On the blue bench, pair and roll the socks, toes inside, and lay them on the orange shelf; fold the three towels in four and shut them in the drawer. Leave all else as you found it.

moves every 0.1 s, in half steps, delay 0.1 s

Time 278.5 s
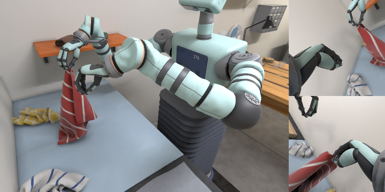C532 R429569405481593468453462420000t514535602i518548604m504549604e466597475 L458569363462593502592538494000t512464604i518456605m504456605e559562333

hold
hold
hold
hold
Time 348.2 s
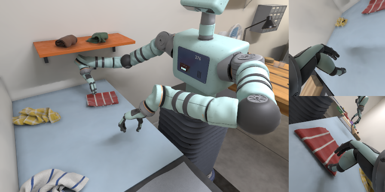C532 R424642484507599489553487416040t513513604i518566605m503566605e475607525 L491623380495600501600505499039t513487604i518434606m504434606e567562329

R520490475497508501500e514518500
R534498451497512501500
R542500439497516498500
R545502439495516497500
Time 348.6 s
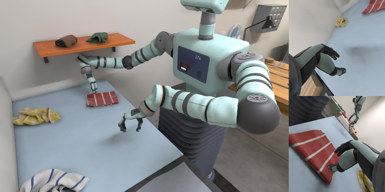C532 R430640475507599487545485412040t513513604i518566605m503566605e480612525 L491623380495600501600505499039t513487604i518434606m504434606e567562329

R542502439494516498500
R542502439496516499500e529538483
R541502441497516498500e529538479
R541502441495516497500
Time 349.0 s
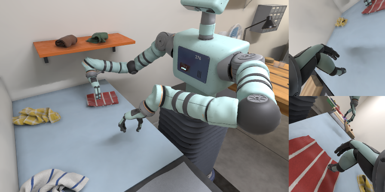C532 R438640463506598484535483408040t513513604i518566605m503566605e487621522 L491623380495600501600505499039t513487604i518434606m504434606e567562329

R544502440496514499500
R542500439496516499500
R537498446496520499500e531530473
R531494451496524499500
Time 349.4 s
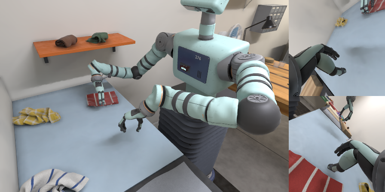C532 R446640449505598480523480405040t513513604i518566605m503566605e494628517 L491623380495600501600505499039t513487604i518434606m504434606e567562329

R528490452496528499500
R530492453496528499500
R530492453496528499500e534526468
R530492453496528499500e535526463 L502500501
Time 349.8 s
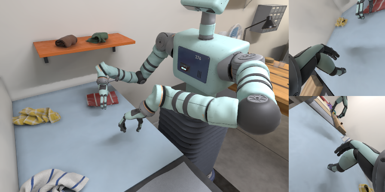C532 R453638438501597477502477403040t513513604i518566605m503566605e501633511 L491623380495600501600505499039t513487604i518434606m504434606e567562329

R530490453496528502500e535522463
R528492456496526502500e532518464
R516496473497516501500e519510476
Re504502491
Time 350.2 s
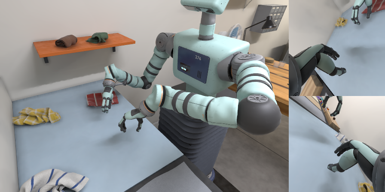C532 R458636428495597475483474405040t513513604i518566605m503566605e507637504 L491623380495600501600505499039t513487604i518434606m504434606e567562329

R502500501
hold
L498504496500498500500
L479510478499490502500
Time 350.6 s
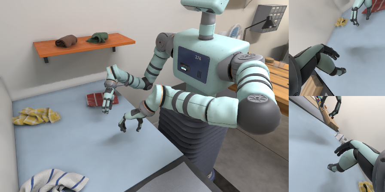C532 R458636428495597475482474405040t513513604i518566605m503566605e508637504 L491623380495600501600505499039t513487604i518434606m504434606e567562329

L455518459499482502500t500501500
L446522451500478500500
L446522448500478500500
L446520448499478502500
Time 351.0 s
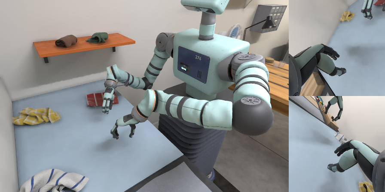C532 R458636428495597475482474405040t513513604i518566605m503566605e508637504 L481627371495600500599505513040t512487604i518434606m504434606e563565331

L445520450498476503500i500499500m500499500
L445520450498476503500e466512521
L446520448499478502500
L446520448499478502500
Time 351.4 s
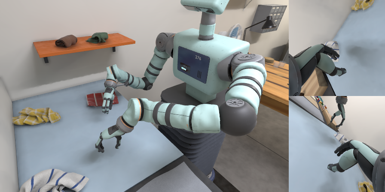C532 R458636428495597475482474405040t513513604i518566605m503566605e508637504 L468632359494600498595506530041t512487604i518434606m504434606e556569335

L446522451499478502500
L453524458499482502500
L462528467500488500500
L466530472501490498500
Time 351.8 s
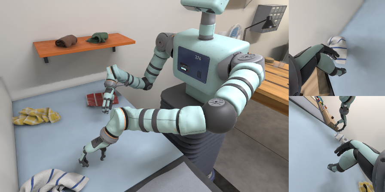C532 R458636428495597475482474405040t513513604i518566605m503566605e508637504 L457637349495600498590506543041t512487604i518434606m504433606e548574342

L465530473501490498500
L463530472500492500500
L467528475500492500500
L481518485
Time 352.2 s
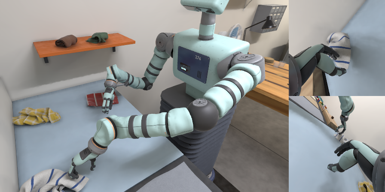C532 R458636428495597475482474405040t513513604i518566605m503566605e508637504 L449643343497600499587503549041t512487604i518434606m504433606e541579351

hold
hold
hold
L499506502500514500500i500501500m500501500
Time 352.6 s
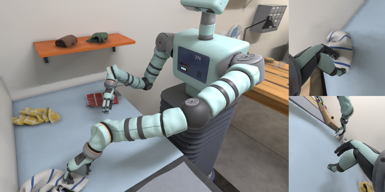C532 R458636428495597475482474405040t513513604i518566605m503566605e508637504 L447645341497600499586503550041t512487604i518434606m504433606e540580352

L496510502500530500500t500499500
L496510502500536500500t500495499i500504499m500502499
L497510501500536500500t500498500i500502500m500502500
L496510502500536500500t500496500i500503500m500502500
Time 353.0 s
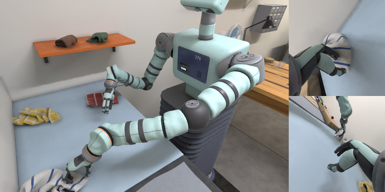C532 R458636428495597475482474405040t513513604i518566605m503566605e508637504 L446647342497600499596503527036t513485604i518436605m504435605e540583353

L496510502499534502500t500501500i500499500m500501500
L497512501499520502500t500501500
L502518501i500499500
L504518501500502500500
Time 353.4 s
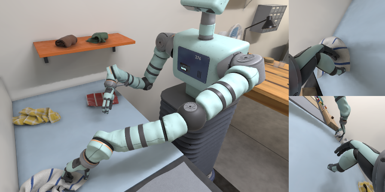C532 R458636428495597475482474405040t513513604i518566605m503566605e508637504 L445649342497600500599503512036t513485604i518436605m504436605e539587356

L502514501
L502510501
hold
hold
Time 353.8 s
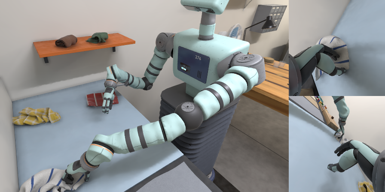C532 R458636428495597475482474405040t513513604i518566605m503566605e508637504 L445651342496600500599504511036t512485604i518436605m504436605e538587358

Lt501498500i500502500m500502500
Lt501496500i500503500m500501500
Lt501491499i500506499m500502500
Lt501487498i500508498m500503499
Lt501488498i500507499m500504500
